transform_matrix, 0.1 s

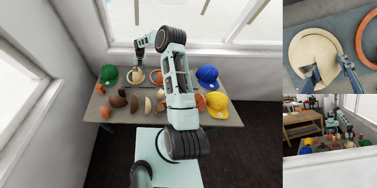R 633 171 80, -1 0 -100, 1 -100 0, 43. Base. Camera -11 137 731, 53 2 -85, 4 -100 0
matrix: 1.000 0.008 -0.006 0.633 0.008 -1.000 -0.004 0.171 -0.006 0.004 -1.000 0.080; gripper: 0.043
base: 0.000 0.000 0.000

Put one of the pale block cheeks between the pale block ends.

matrix: 1.000 0.008 -0.006 0.632 0.008 -1.000 -0.005 0.171 -0.006 0.005 -1.000 0.078; gripper: 0.056
